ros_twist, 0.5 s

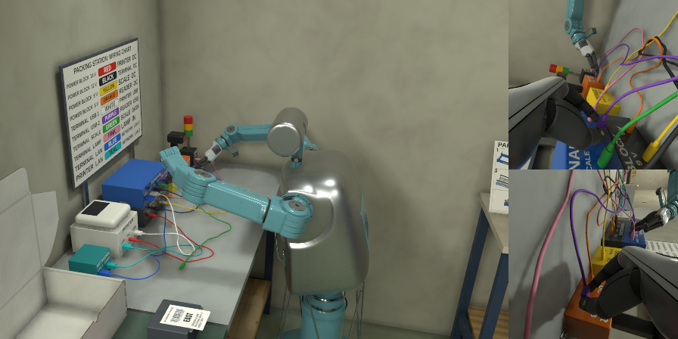R 640 -456 42, 75 3 -66, 1 100 5, 5, tips 15 33 124, 15 60 126, 7 45 65. L 654 -125 119, 45 -22 -86, 12 98 -18, 5, tips 16 -33 124, 16 -61 125, 7 -44 65. Base. Camera -2 1637 974, 16 -90 -40, -98 -19 4

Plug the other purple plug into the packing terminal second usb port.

right_twist: {linear: {x: 0.000, y: 0.000, z: 0.000}, angular: {x: 0.00, y: 0.00, z: 0.00}}
right_gripper: {position: 0.000}
right_thumb: {thumb_x: 0.000, thumb_y: 0.000, thumb_z: 0.000}
right_index: {index_x: 0.000, index_y: 0.000, index_z: 0.000}
right_middle: {middle_x: 0.000, middle_y: 0.000, middle_z: 0.000}
left_twist: {linear: {x: 0.010, y: -0.001, z: 0.000}, angular: {x: 0.02, y: 0.03, z: 0.02}}
left_gripper: {position: 0.000}
left_thumb: {thumb_x: 0.000, thumb_y: 0.000, thumb_z: 0.000}
left_index: {index_x: 0.000, index_y: 0.000, index_z: 0.000}
left_middle: {middle_x: 0.000, middle_y: 0.000, middle_z: 0.000}
cmd_vel: {linear: {x: 0.000, y: 0.000}, angular: {z: 0.000}}
